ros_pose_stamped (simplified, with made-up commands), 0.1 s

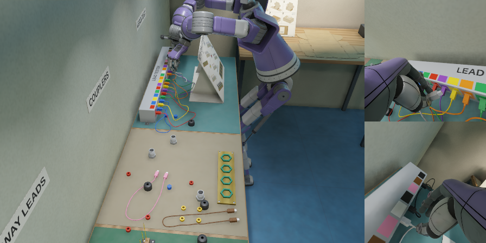R 497 -117 103, 0 0 -100, 2 -100 0, 21, tips 15 29 125, 24 64 126, 6 65 125, -10 40 66. L 468 182 162, 2 2 -100, -64 -77 -3, 1, tips 13 -39 124, 24 -58 126, 6 -53 125, -10 -43 55. Base. Camera 266 1704 966, 8 -79 -60, -99 -10 -1
right_pose: {position: {x: 0.4968, y: -0.1167, z: 0.1034}, orientation: {x: 1.000, y: 0.008, z: 0.001, w: 0.001}}
right_gripper: {position: 0.0206}
right_thumb: {thumb_x: 0.0150, thumb_y: 0.0290, thumb_z: 0.1247}
right_index: {index_x: 0.0237, index_y: 0.0643, index_z: 0.1258}
right_middle: {middle_x: 0.0064, middle_y: 0.0648, middle_z: 0.1254}
right_ring: {ring_x: -0.0099, ring_y: 0.0402, ring_z: 0.0659}
left_pose: {position: {x: 0.4683, y: 0.1821, z: 0.1624}, orientation: {x: -0.940, y: 0.342, z: -0.008, w: 0.012}}
left_gripper: {position: 0.0012}
left_thumb: {thumb_x: 0.0129, thumb_y: -0.0392, thumb_z: 0.1240}
left_index: {index_x: 0.0244, index_y: -0.0580, index_z: 0.1262}
left_middle: {middle_x: 0.0063, middle_y: -0.0528, middle_z: 0.1250}
left_ring: {ring_x: -0.0100, ring_y: -0.0432, ring_z: 0.0552}
base: {forward: 0.0000, left: 0.0000, turn_left: 0.000}

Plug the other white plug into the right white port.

right_pose: {position: {x: 0.4964, y: -0.1192, z: 0.1245}, orientation: {x: 0.995, y: 0.087, z: 0.044, w: -0.016}}
right_thumb: {thumb_x: 0.0152, thumb_y: 0.0290, thumb_z: 0.1248}
right_index: {index_x: 0.0236, index_y: 0.0642, index_z: 0.1258}
right_middle: {middle_x: 0.0067, middle_y: 0.0652, middle_z: 0.1257}
right_ring: {ring_x: -0.0099, ring_y: 0.0403, ring_z: 0.0657}
left_pose: {position: {x: 0.4669, y: 0.1769, z: 0.2014}, orientation: {x: -0.930, y: 0.366, z: -0.008, w: 0.012}}
left_gripper: {position: 0.0000}
left_thumb: {thumb_x: 0.0159, thumb_y: -0.0502, thumb_z: 0.1200}
left_index: {index_x: 0.0223, index_y: -0.0486, index_z: 0.1230}
left_middle: {middle_x: 0.0054, middle_y: -0.0478, middle_z: 0.1230}
left_ring: {ring_x: -0.0100, ring_y: -0.0432, ring_z: 0.0551}
base: {forward: 0.0001, left: 0.0000, turn_left: 0.000}
